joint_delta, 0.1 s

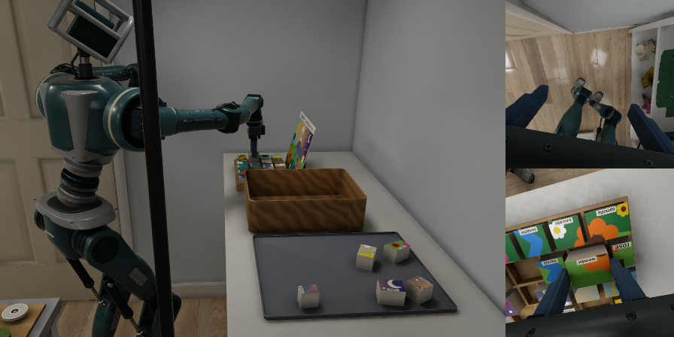R joints 82 11 -78 39 -103 90 -107, 632 -153 86, 0 -1 -100, 72 70 0, 55. L joints 101 65 -91 121 -81 95 -99, 379 263 191, 0 0 -100, 42 -91 0, 110. Torso joints 403. Base. Camera -613 -1199 630, 72 60 -35, 65 -76 1

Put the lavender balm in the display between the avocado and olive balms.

R491498497495498488498498 B500500500
